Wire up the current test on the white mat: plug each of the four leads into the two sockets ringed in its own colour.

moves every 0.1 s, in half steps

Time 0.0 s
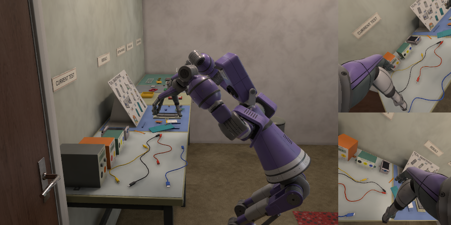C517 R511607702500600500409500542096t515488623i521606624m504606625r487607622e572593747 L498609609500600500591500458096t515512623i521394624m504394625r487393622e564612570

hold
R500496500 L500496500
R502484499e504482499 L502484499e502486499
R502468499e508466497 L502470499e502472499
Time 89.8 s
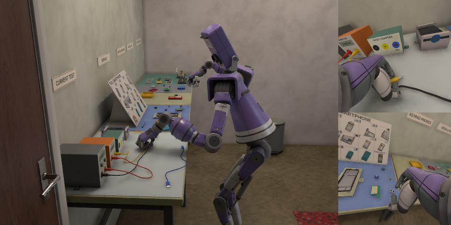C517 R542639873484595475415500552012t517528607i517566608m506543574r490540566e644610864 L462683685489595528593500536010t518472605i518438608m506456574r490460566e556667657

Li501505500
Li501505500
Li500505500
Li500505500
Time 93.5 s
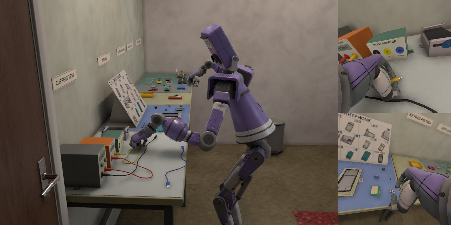C517 R542639873484595475415500552012t517528607i517566608m506543574r490540566e644610864 L452682681489595528593500536004t518469608i519445610m506455563r490458556e548664657

L504502502t500506499i499493499m500500502r500500502
Lt499507499i499487497m500501505r500501505
Lt499503499i499491498m500502507r500501505
Lt500499500i500497499m500501507r500501506
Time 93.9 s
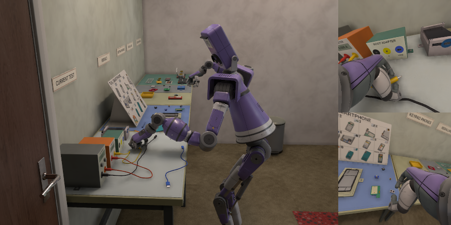C517 R542639873484595475415500552012t517528607i517566608m506543574r490540566e644610864 L453683681489595528593500536016t517476607i517433608m506456568r490459560e549665657

Lt500496500m500500505r500501505
Lm500500503
Lm500500502r500500502
hold
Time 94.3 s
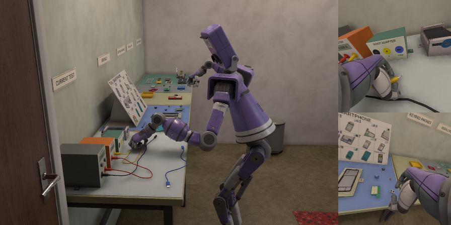C517 R542639873484595475415500552012t517528607i517566608m506543574r490540566e644610864 L453683681489595528593500536012t517472607i518434608m506457574r490460565e549665657

L502502496500496500500
L504502495500492500500
L507504495500490500500
L505506497500490500500
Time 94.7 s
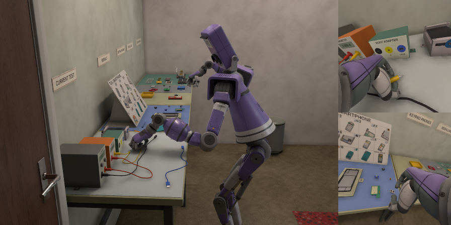C517 R542639873484595475415500552012t517528607i517566608m506543574r490540566e644610864 L454683680488595527591500541011t517472606i518434608m506457574r490460566e550665658

L503506498
hold
hold
Lt499496500i500505500
hold
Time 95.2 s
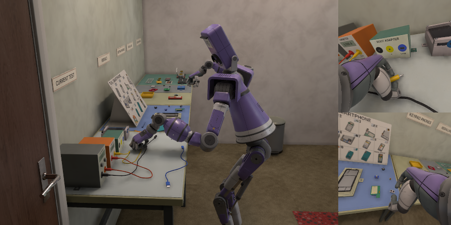C517 R542639873484595475415500552012t517528607i517566608m506543574r490540566e644610864 L454683680488595527591500542009t518471606i518437608m506457574r490460566e550666658

Lt500496500i501505500
L499504498t500497500i501505500
Lt500497500i501505500
Li500505500
